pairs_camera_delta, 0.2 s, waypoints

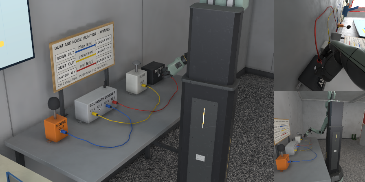R 187 -107 2724, -59 29 76, -59 49 -64, 3, tips 22 40 128, 24 70 131, 8 54 75, -13 52 67. Base. Camera 1120, 0 -91 -42

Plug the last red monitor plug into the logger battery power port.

position x=-9 y=+7 z=+15 rotation rx=+0.0 ry=-0.9 rz=-0.4 grip=-3 thumb thumb_x=+2 thumb_y=+14 thumb_z=-6 index index_x=+3 index_y=-15 index_z=-10 middle middle_x=+0 middle_y=+0 middle_z=+0 ring ring_x=+0 ring_y=+0 ring_z=-1 | base forward=+0 left=+0 turn_left=+0.0
